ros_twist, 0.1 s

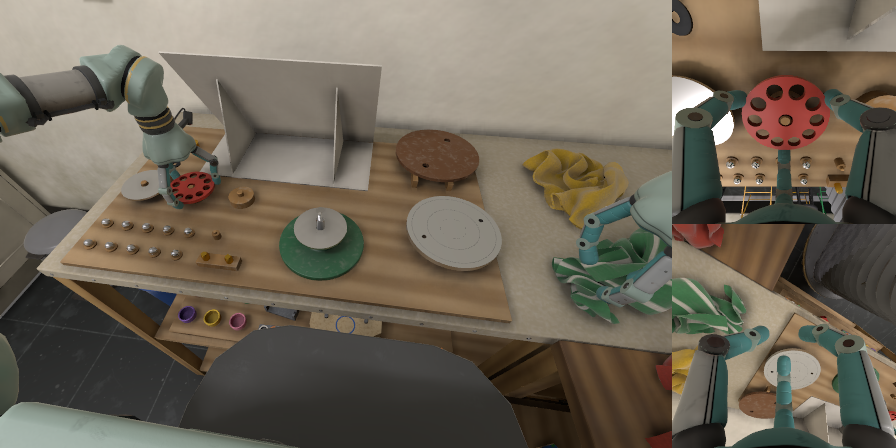R 325 -293 1047, 0 0 -100, 0 100 0, 40, tips 0 -28 146, 24 14 147, -24 14 147. L 541 406 902, 0 0 -100, 50 -87 0, 94, tips 0 57 147, 47 -26 147, -48 -27 147. Base. Head 8 50. Camera 102 11 1357, 63 9 -77, 14 -99 0

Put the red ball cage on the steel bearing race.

right_twist: {linear: {x: 0.000, y: 0.000, z: 0.000}, angular: {x: 0.00, y: 0.00, z: 0.00}}
right_gripper: {position: 0.040}
right_thumb: {thumb_x: 0.000, thumb_y: 0.000, thumb_z: 0.000}
right_index: {index_x: 0.000, index_y: 0.000, index_z: 0.000}
right_middle: {middle_x: 0.000, middle_y: 0.000, middle_z: 0.000}
left_twist: {linear: {x: -0.010, y: -0.060, z: 0.211}, angular: {x: 0.00, y: 0.00, z: 0.00}}
left_gripper: {position: 0.079}
left_thumb: {thumb_x: 0.000, thumb_y: 0.000, thumb_z: 0.000}
left_index: {index_x: 0.000, index_y: 0.000, index_z: 0.000}
left_middle: {middle_x: 0.000, middle_y: 0.000, middle_z: 0.000}
cmd_vel: {linear: {x: 0.000, y: 0.000}, angular: {z: 0.00}}
head: {pan: 0.00, tilt: 0.00}
